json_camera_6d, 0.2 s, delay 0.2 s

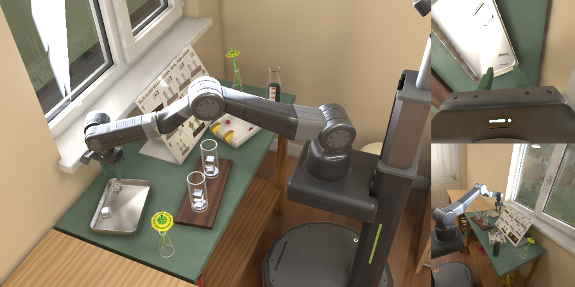R -358 106 1597, 7 73 67, -89 -26 38, 43. Base. Camera 1220, -6 -74 -67
{"arm": {"position": [-0.358, 0.106, 1.597], "rotation": [-0.457, 0.624, -0.633, -0.887, -0.264, 0.380], "gripper": 0.043}, "base": [0.000, 0.000, 0.000]}

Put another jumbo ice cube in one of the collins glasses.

{"arm": {"position": [-0.363, 0.115, 1.604], "rotation": [-0.457, 0.622, -0.636, -0.887, -0.268, 0.376], "gripper": 0.043}, "base": [0.000, 0.000, 0.000]}
